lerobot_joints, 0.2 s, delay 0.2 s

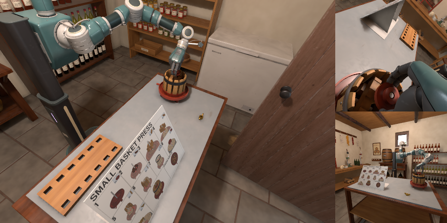R joints 104 7 113 70 33 88 -66, 404 -522 1001, 0 3 -100, -100 0 0, 50, tips 15 13 125, 24 78 125, 6 79 125, -10 43 56, -22 42 51. Torso joints 715. Base. Camera -419 -841 1549, 64 27 -72, 46 -88 8
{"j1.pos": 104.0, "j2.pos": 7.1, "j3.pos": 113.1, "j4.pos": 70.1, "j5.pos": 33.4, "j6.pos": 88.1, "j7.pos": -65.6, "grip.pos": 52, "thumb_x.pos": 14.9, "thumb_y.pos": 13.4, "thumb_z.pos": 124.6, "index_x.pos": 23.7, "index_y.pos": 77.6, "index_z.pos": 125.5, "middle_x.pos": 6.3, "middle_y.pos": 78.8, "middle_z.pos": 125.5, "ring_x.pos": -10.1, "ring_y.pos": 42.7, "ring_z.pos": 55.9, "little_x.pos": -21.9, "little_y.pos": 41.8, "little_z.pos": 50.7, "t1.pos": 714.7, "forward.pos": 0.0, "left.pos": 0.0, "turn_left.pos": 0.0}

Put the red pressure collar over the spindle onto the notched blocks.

{"j1.pos": 101.5, "j2.pos": 7.5, "j3.pos": 114.5, "j4.pos": 69.8, "j5.pos": 34.9, "j6.pos": 86.2, "j7.pos": -64.8, "grip.pos": 37, "thumb_x.pos": 16.3, "thumb_y.pos": 32.3, "thumb_z.pos": 121.6, "index_x.pos": 22.7, "index_y.pos": 68.8, "index_z.pos": 124.3, "middle_x.pos": 6.3, "middle_y.pos": 69.9, "middle_z.pos": 123.5, "ring_x.pos": -10.6, "ring_y.pos": 42.3, "ring_z.pos": 56.4, "little_x.pos": -21.5, "little_y.pos": 41.8, "little_z.pos": 50.7, "t1.pos": 714.9, "forward.pos": 0.1, "left.pos": 0.0, "turn_left.pos": 0.0}
